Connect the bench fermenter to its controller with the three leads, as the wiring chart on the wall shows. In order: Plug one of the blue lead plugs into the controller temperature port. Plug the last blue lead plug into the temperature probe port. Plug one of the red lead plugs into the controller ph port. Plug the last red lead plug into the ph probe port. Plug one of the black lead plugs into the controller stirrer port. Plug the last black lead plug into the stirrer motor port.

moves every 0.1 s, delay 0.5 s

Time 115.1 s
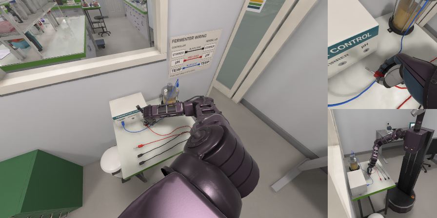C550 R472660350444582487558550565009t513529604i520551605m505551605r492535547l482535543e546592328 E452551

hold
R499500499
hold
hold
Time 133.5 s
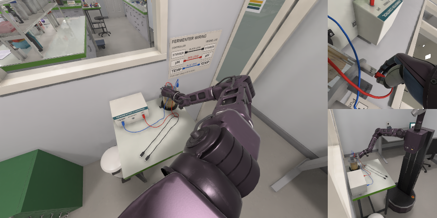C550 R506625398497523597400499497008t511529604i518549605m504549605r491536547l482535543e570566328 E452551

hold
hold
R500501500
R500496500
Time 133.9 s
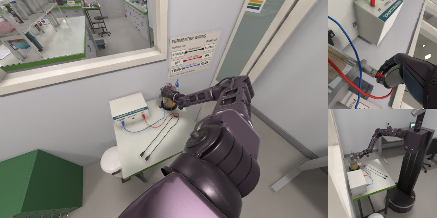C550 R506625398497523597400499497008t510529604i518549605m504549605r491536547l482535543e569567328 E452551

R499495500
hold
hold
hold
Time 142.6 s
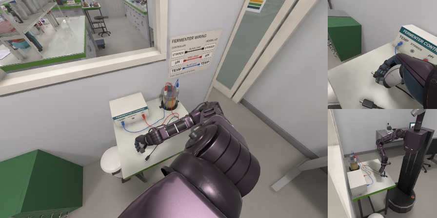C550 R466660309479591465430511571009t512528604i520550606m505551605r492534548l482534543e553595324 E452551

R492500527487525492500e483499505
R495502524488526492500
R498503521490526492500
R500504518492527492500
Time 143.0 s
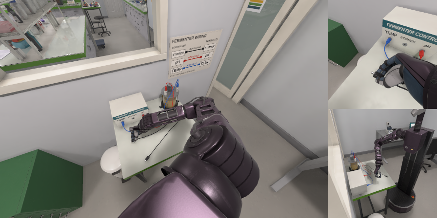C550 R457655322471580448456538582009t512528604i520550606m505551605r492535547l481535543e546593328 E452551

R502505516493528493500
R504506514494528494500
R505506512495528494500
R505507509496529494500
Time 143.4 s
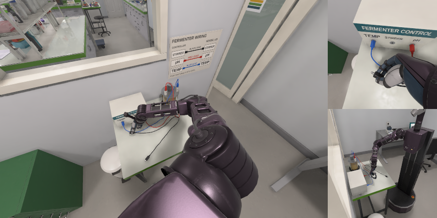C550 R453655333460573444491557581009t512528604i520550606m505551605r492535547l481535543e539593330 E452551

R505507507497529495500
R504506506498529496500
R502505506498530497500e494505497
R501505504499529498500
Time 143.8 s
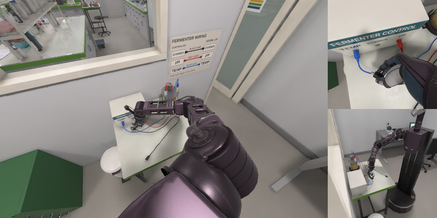C550 R454657341447571454527566570009t512528604i520550606m505551605r492535547l481535543e535595329 E452551

R500504502500522499500
R500502501500514499500
R499501500500507499500
hold
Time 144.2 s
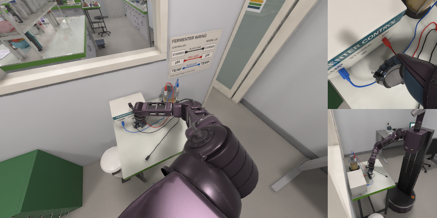C550 R455660345437574475557566549009t512528604i520550606m505551605r492535547l481535543e533598327 E452551

hold
hold
R495498510
R491498520500501500500
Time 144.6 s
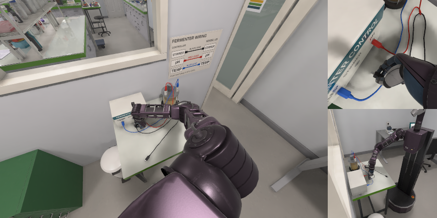C550 R456662348434575495571565527009t512528604i520550606m505551605r492535547l481535543e531600326 E452551

R490499520
R493500513
R496499508
R498499505
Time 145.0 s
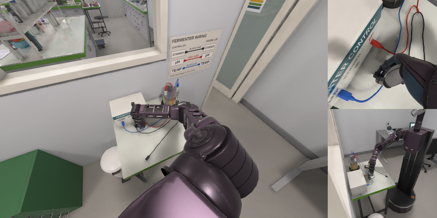C550 R456662348434575496572565526009t512528604i520550606m505551605r492535547l481535543e530600326 E452551

R498499503
R498499503
R497499503
R498499504
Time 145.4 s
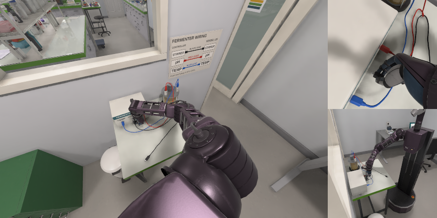C550 R452662355434575496572565525009t512528604i520550606m505551605r492535547l481535543e525599326 E452551

hold
hold
hold
Rt505524490i497485494m500489495r500501501l501499501
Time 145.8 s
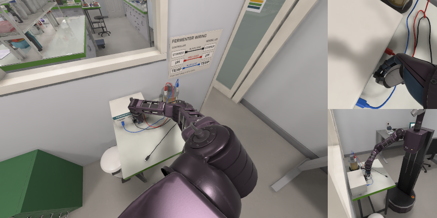C550 R451662357434575496572565525009t512529604i520550606m505551605r492535547l481535543e523599326 E452551

Rt507535481i496479490m500483491
R497499502t507536479m499482490
R495499503i496479490r499500499
R495499504t508537479l500501499
R494499505501500501500t507536479i496479489
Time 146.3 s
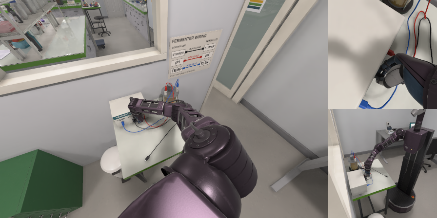C550 R451662358434575496572564525009t512529604i520549606m505551605r492535547l482535543e522599327 E452551

R492499505
R492499504
R493498503
R494496502
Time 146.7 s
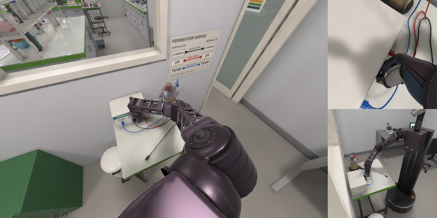C550 R450662359434575496573564525007t512529604i521549606m507550605r491536547l482534543e521599327 E452551

R495496503
R496497504
R497498504
R497499504t509535479i496478489
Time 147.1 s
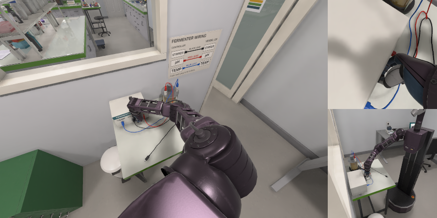C550 R450662360434575497572564525007t512530604i520549605m507550605r491536547l482535542e520599327 E452551

R496499504
R495498504
hold
hold
R494498505
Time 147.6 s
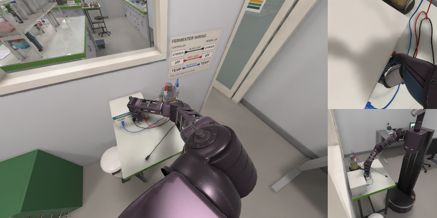C550 R450662360434575497572564525007t511530604i520549605m507550605r491536547l482535542e520599327 E452551

R494498506
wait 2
R497498501t507536479i496479490m497483491
R500498496
R500499495
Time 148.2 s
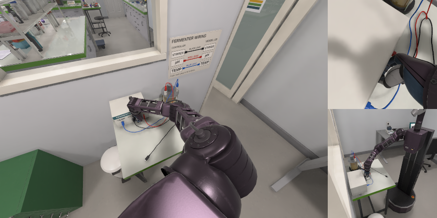C550 R449662360434575496572564525007t512530604i520549605m507550605r491536547l482535542e519599327 E452551

hold
hold
hold
R499499498t502520492i498489496m501490496
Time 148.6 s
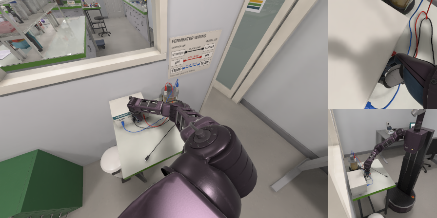C550 R450662360434575497572565525008t511530604i520549606m504551605r491536547l482535542e520599327 E452551

R499499499t499500500i500499500m501500500
R499499499t500498500i500502500m500502500
R499499498t500496500i500504500m499504500
R502499493t500492499i500508499m499508499r500500501l500499501
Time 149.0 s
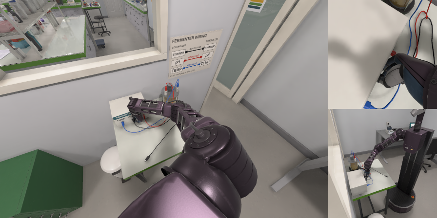C550 R450662359434575497572565525008t512530604i520549606m502550605r491536547l482535542e522599326 E452551

R507498486t500493500i499508499m501509500r500498505l501497503e513499501
R512498477t501496500i499505499m503505500r500499504l500499504e520499501
R514497473i499501500m503499500l500499503
R510499480i500499500r500500502l500501503
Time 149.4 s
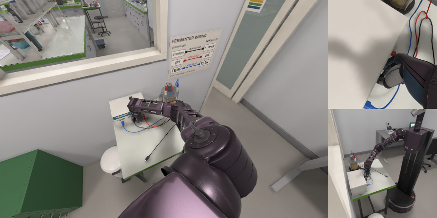C550 R450662359434575497572565525012t512527604i521552606m503553605r491536547l482535542e521599326 E452551

hold
Ri500499500r500500502l500500502
Rr500500502
hold
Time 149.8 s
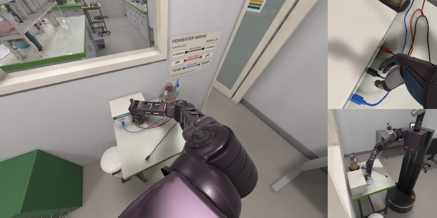C550 R453661353434575497572565525027t512521604i520560605m504561605r491534551l482533546e526599327 E452551

R500499499r500500502l501500501
hold
R500498499
Rl500499501
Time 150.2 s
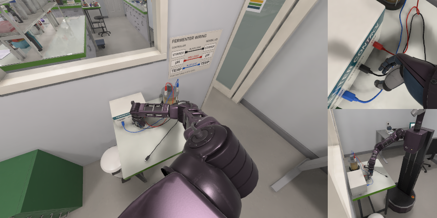C550 R455661350434575497572565525025t513521604i520558605m505558605r491534553l481534548e530599326 E452551

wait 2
R508490495
R515481491501498500500e521487507
R517482490504489500500e523481510
R514488491508479500500e521483508
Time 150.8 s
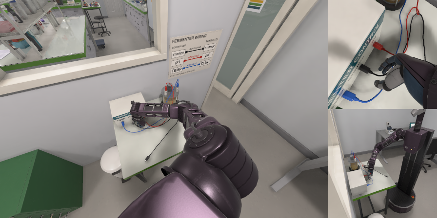C550 R455661350434575497572565525025t513521604i520558605m505558605r491534555l482533550e530599326 E452551

R511494490511474499500e520488504
R511497487512473499500t500496500i500504500m500504500
R511499484512473498500
R512500481511473498500
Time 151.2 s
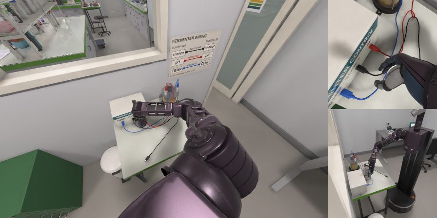C550 R459656348434575496571565528025t513521604i520558605m505558605r491534555l482532550e534597327 E452551

R513501479511473498500
R512502477511473498500
R512503474511472497500
R512503472511472497500
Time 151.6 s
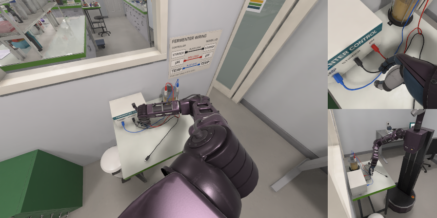C550 R464654343438577485556557561029t513519604i520560605m505560605r491534555l482532550e542592330 E452551

R512503471511473497500
R511502470511473497500e510495499
R510502469510473498500e508495499
R509502470510473498500
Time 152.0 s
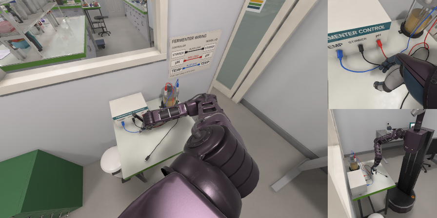C550 R469655334449582476529543586033t512517604i520562605m505562605r491534555l482532550e549589329 E452551

R509502470510473498500
R508502470510472498500
R507503472510473499500
R506503475510473499500
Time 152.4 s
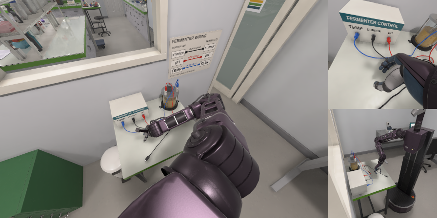C550 R475656322463589472494528596033t512517604i520562605m505562605r491534555l482532550e553588328 E452551

R504505480510473500500
R502506484510473501500
R501506490508480501500
R500505496505487501500
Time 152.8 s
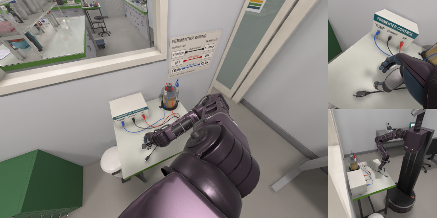C550 R479657310476593473457515589033t512517604i520562605m505562605r491534555l482532550e556587327 E452551

R500503498502494500500
hold
R499499499500500500500
hold
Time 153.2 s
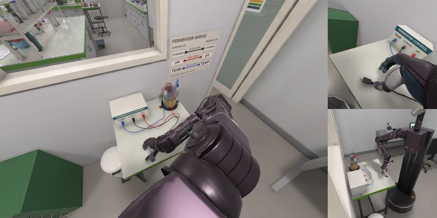C550 R481659303485597480427503568033t512517604i520562605m505562605r491534555l482532550e558588326 E452551

R498502499t500504500i500496500m500496500
R495511495500499500500i500498500m500499500l501500499e493508499
R491521491500497500500i500497500m500497500l501500500e488515497
R492525491t500504500l500500499e489517495
R495523493t500501500l500501500e492515494
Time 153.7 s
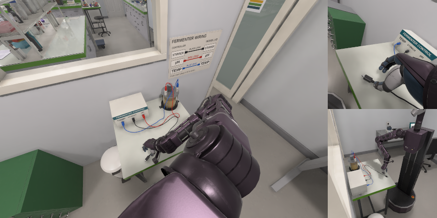C550 R481660302486597482422500562033t512517604i520562605m505562605r491534555l482532550e558588326 E452551

R497516496t500504500i500498500m500498500
R498510497t500499500i500499500m500500501
hold
Rl500499500
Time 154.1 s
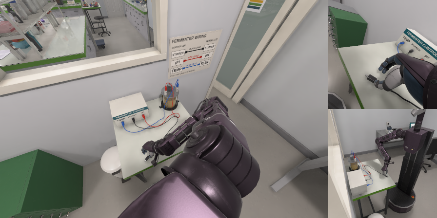C550 R479666300486597482420500560026t513521604i520559605m505559605r491534555l482532550e556591325 E452551

hold
Rt500504500i500496500m500494499
R499501500
Rt500504500i500496500m500494500
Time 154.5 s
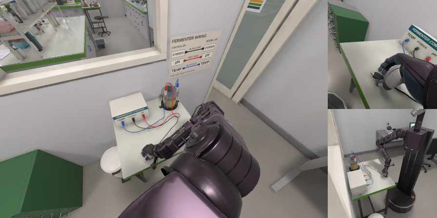C550 R478672299487597482420500560023t513522604i520557605m505558605r491534555l482533550e553596323 E452551

Rt500503500i500496500m500495500
R500500499t500503500i500496500m500495500
Rt500504500i500495500m500495500
Rt500499500i500495500m500501500
Rt500503499i500499499m500498499
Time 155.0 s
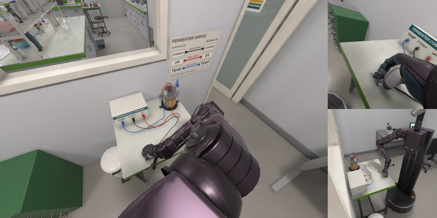C550 R478672299487597482420500560017t513524604i520554605m505553605r491534555l482532550e553596323 E452551

Rt501509498i499498499m500496498r500500499l501501499
Rt501515495i499496498m500493497r500500498l501500498
R499497499t501516495i499494498m499493497l501500498
R499493499i499493498m499492497r500500498l501500498
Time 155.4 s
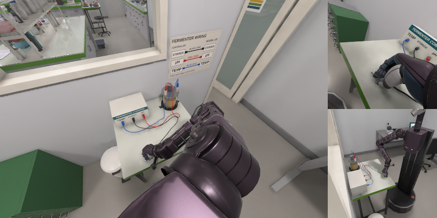C550 R478672299486597482420500560011t513526605i520550606m505549606r491534555l482532550e553596323 E452551

R499485500r500500498l501500498
R499476500r500500498l500500498
R500477499i499493497r500500498l500500498
R499488499
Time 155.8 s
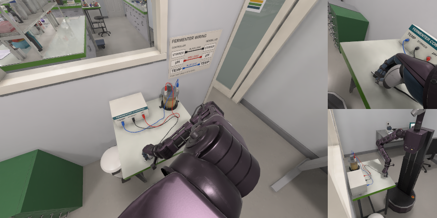C550 R478672299487597482420500560010t513527604i520550605m506549605r491534554l482533549e553596323 E452551

Rr500500498l500500498
hold
hold
Rm500492496r500501498l500501499
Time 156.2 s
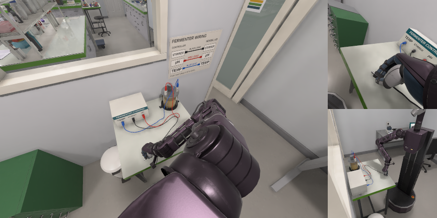C550 R478665299486597482420500560009t513527604i520550605m505549605r492534552l482533546e554593324 E452551

hold
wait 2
R506494506501496499500
R514486515503492498500
R524479524507491496500
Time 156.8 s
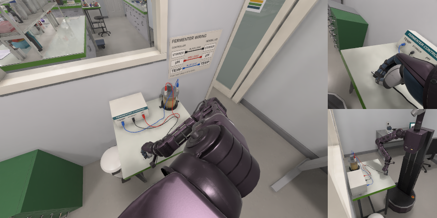C550 R478664299487597482420500560009t513527604i520549605m505549605r492534548l482533544e555592325 E452551

R530477531510492493500
R533476534512493492500
R533476535513494491500
R532476535514495491500
R532476536514496491500
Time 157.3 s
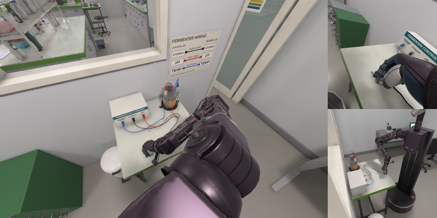C550 R481661302489598483417500556009t513527604i520549605m506549605r492535548l482534544e557587327 E452551

R531476537514496492500
R530477537514497492500
R529476538514497491500
R528476538514497491500
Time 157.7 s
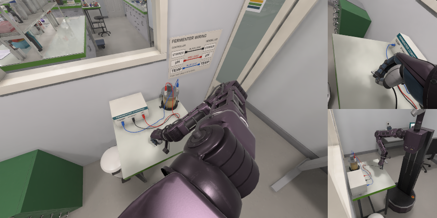C550 R494652316500600498412501547009t513527604i520549605m506549605r492535548l482534544e567571328 E452551

R527476539515497491500e515474486
R527476540515498492500e512478486
R525475540515498492500e510481487
R523475541515498491500
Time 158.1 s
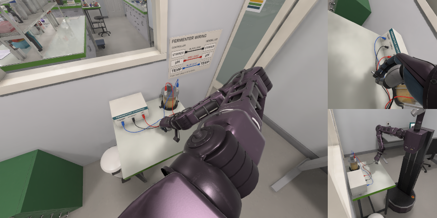C550 R508642332511598519409503542009t513527604i520549605m506549605r492535548l482534544e575556324 E452551

R521475542515498491500
R520474543516498492500
R517473543516499492500
R514473545517499492500
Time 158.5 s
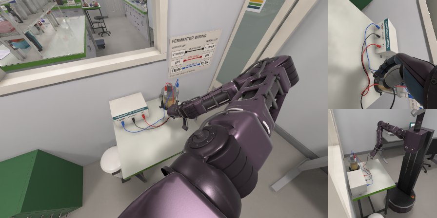C550 R520632349522590538408505539009t513527604i520549605m506549605r492535548l482534544e581545319 E452551

R508473545517500492500
R503473546517500492500
R496474545517501492500
R487475545518501493500
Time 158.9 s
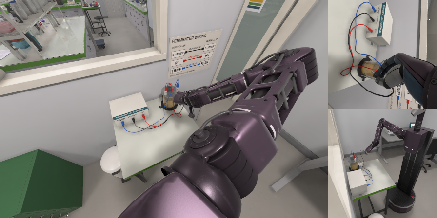C550 R529621367530577557408508538009t513527604i520549605m506549605r492535548l482534544e583539315 E452551

R474479541518502494500
R463486536517503494500
R455501526515504496500
R453513518513505498500
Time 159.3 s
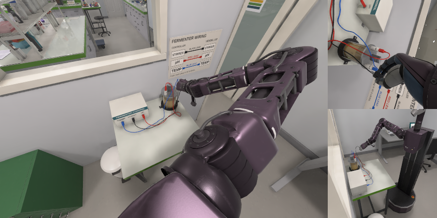C550 R534609386537557573409509540009t513527604i520549605m506549605r492535548l482534544e582539316 E452551

R465520508509504499500
R480519501506503500500
R493512498t502515495i499494498r500501499l500501499
R498505498
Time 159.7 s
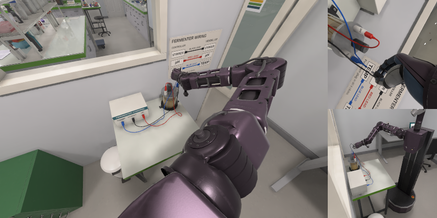C550 R526600404544535583411508544009t513527604i520549605m506549605r492535548l482534544e576550324 E452551

hold
hold
hold
hold
